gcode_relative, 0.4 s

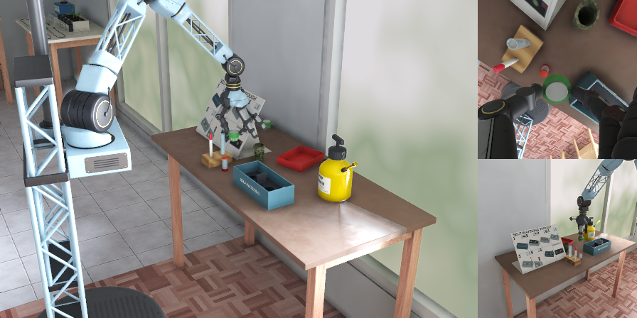R 660 236 973, 1 -1 -100, 72 -69 2, 45, tips 0 -36 176, 30 124 158, 0 32 178, -30 107 171. Base. Camera -65 -1912 1855, 30 86 -41, 94 -33 0

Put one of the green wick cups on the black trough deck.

G91 G1 X21.7 Y-92.8 Z-9.4 A-0.1 B-0.1 C1.8 S30.3
